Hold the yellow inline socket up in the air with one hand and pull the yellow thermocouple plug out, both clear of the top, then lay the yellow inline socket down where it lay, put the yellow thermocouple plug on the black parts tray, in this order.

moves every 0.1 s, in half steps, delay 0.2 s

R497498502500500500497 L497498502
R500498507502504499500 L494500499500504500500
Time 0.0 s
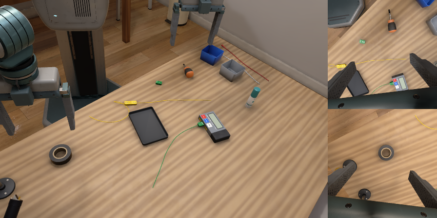C548 R439630343500600500598500521128e368575389 L537619437500600500598500521128e577567511

R506500515503508498494 L486502495500508500491
R514500529508516494500 L475506486500518500500
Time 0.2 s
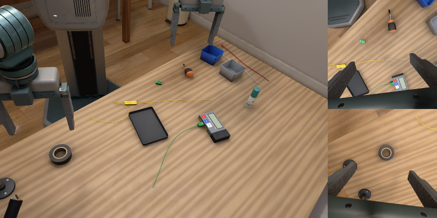C548 R439630343500600500598500521125e368575389 L537619437500600500598500520128e577567511

R523502545514526492493 L462512478500528500494
R528502556517534490500 L452516471500536500500
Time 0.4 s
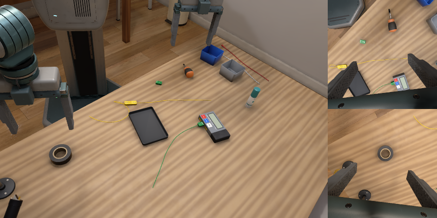C548 R440630345501600502598499517119e368576389 L536619436500600500599500517119e576566509

R533502562519538489493 L446518467500540500494
R534502564519538489500 L445520468500542500500
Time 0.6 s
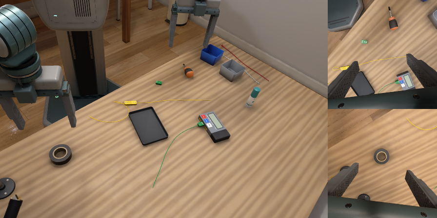C548 R442631349504600506600496509112e367577388 L532621434500600500600500508113e576564506

R536500566521538487494 L445520468498542501493e481476447
R534500564521538487500 L444520467498542501500
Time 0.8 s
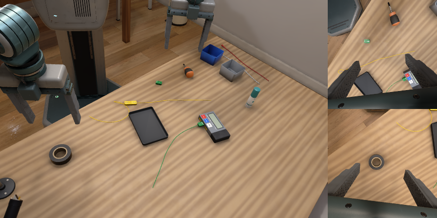C548 R445631354508599510600492497105e366578388 L528622431500600501600500496107e574563502

R534502564521538487493 L444520467498542501494
R534502564521538487500 L444520467498542501500
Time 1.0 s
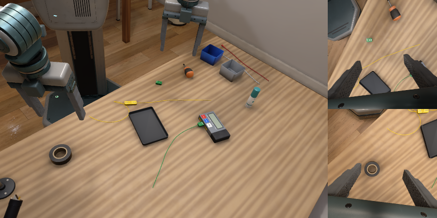C548 R448631359512598515599490486099e365579388 L524624428500600501599500484100e573561498

R536500563521538487493 L445522466498542501494
R536500563521538487500 L446522467500542500500
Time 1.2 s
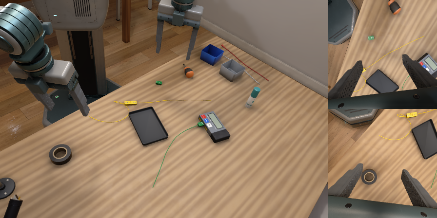C548 R451632364517597518596488475092e363580387 L519626426500600501596500473094e571559493

R536500563521538487494 L448524469500542500493
R536502563521538487500 L449526471500542500500
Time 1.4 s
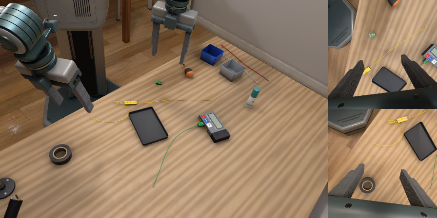C548 R454632369523595521592486464085e361581387 L515628423500600501592500462088e569558488

R535500561521538487493 L450528472498542501494e477496445
R535500561521538487500 L454532474498542501500
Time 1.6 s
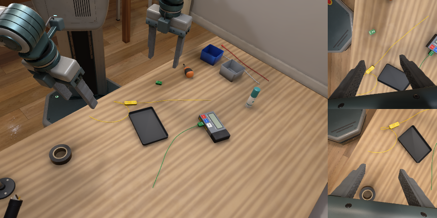C548 R458632374528593524588485454079e360583387 L511630420500600501587500451081e567558483

R535502558521538487494 L456534473497542500494
R535504558521538487500e479514498 L458536476498542501500
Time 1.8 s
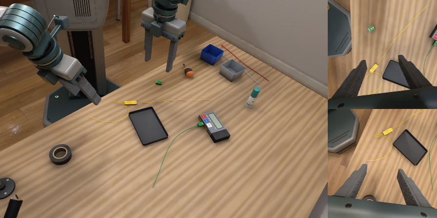C548 R460632378534591526582486444072e357584386 L508633418500600501581500441075e566557479

R534504557521538487494e479516498 L460538475498542501493
R534504557519536489500e477514499 L462542478498542501500
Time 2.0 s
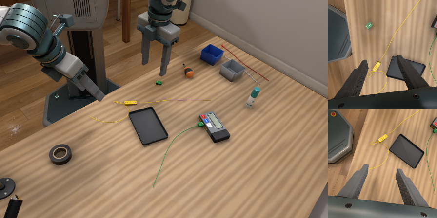C548 R463633383539588527575486435066e355586386 L504636416500600500573500432069e564558475

R533504555519536489494e482516499 L466546480500544500494
R530506552519536489500e482516499 L468550484500544500500
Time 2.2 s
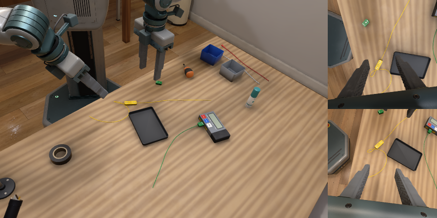C548 R466633387545585527567488427060e353586386 L501639414500600500565500424062e563559471

R531508549519534489494e480514500 L472554486500542500494
R530512548519534489500e484514499 L475558486498542501500
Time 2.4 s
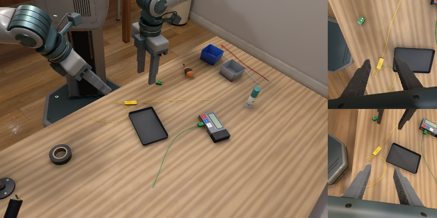C548 R469634391550583526559490420054e352587386 L499643412500600501555501416056e561561468

R529516546516532488496e487514499 L476560488497542500494
R526516543515532489500 L477560489497542500500
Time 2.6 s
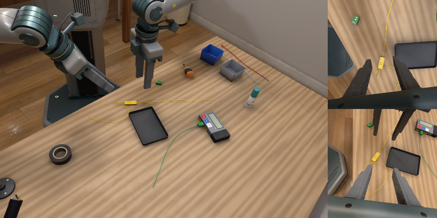C548 R472635395555580526551493414048e351588386 L497648411500600501545501411050e561563464

R524516540515530489500 L477558489500540500500
R519514533514524492500 L480548490500534500500
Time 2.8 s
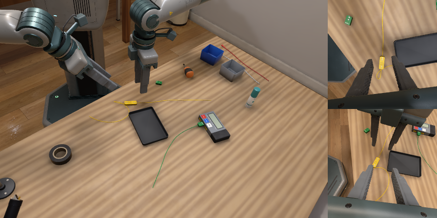C548 R474637398559577524542495410044e349588386 L495653410500600500534500406044e560565461

R513510525510518493500 L487538492500526500500
R507506517 L492522496498516501500
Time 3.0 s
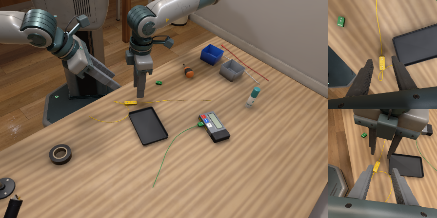C548 R476638401563575522535498406044e349589386 L494658409500600501524501403044e559568458

R503502510503504498497 L494510499498508501497
R501498504502502499497
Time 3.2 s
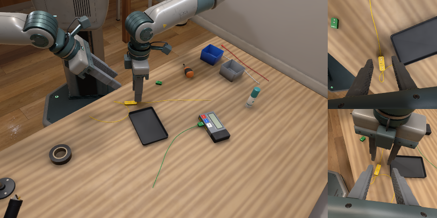C548 R477639403564574521531500405044e349589386 L493660408500600500518501402044e559570457

R500498503
hold
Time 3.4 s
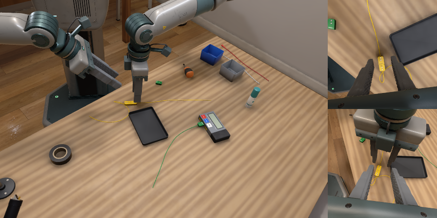C548 R477639403565573521531500405041e349589386 L493661408499600500517500401041e559570457

hold
hold
hold
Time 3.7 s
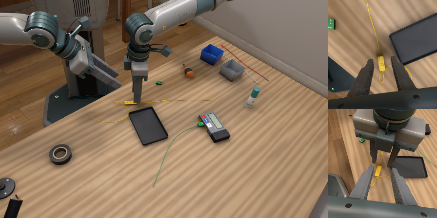C548 R477639403565573521531500405041e349589386 L493661408499600500517500401041e559570457

hold
hold
R497498502
L497496502
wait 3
L498502501
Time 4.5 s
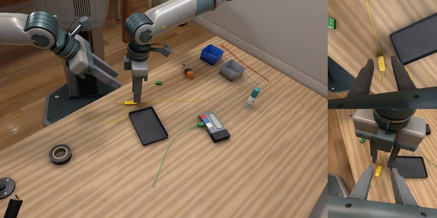C548 R477639403565573521531500405041e348589386 L493660408499600500517500401041e559570457

L496516505e494500492
L496534508e496514488
